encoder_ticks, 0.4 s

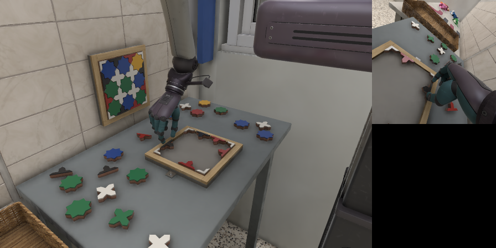R joints -9 84 -23 93 -87 -60 8, 430 39 56, 0 0 -100, 1 100 0, 19, tips 15 23 125, 15 70 125, 6 45 72, -10 40 64, -22 40 59. Torso joints 972. Base. Camera -7 540 449, 52 -71 -47, -81 -59 -1
1941,3002,1786,3104,1055,1369,2135,19,15,23,125,15,70,125,6,45,72,-10,40,64,-22,40,59,972,0,0,2048

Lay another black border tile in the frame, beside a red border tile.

1856,2961,1845,3101,1156,1460,2253,19,15,22,125,15,70,125,6,43,74,-10,40,65,-21,39,59,971,0,0,2048
